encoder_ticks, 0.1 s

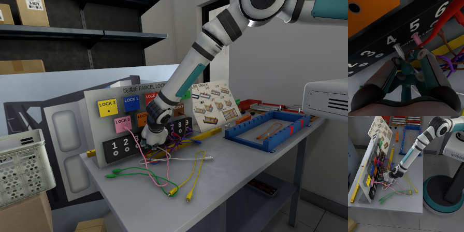R joints -59 68 70 -68 34 -93, 550 566 54, 65 6 -76, -66 -46 -60, 24, tips 0 16 123, 14 -5 146, -15 -20 76, 12 -15 98, -15 -5 146. Torso joints 766. Base. Camera -194 640 386, 94 -23 -27, -25 -97 -7
1375,2826,2850,1271,2436,991,24,0,16,123,14,-5,146,-15,-20,76,12,-15,98,-15,-5,146,766,0,0,2048

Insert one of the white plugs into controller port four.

1374,2814,2867,1264,2435,1000,31,0,28,103,15,-5,146,-13,-17,92,13,-17,93,-15,-5,146,766,0,0,2048
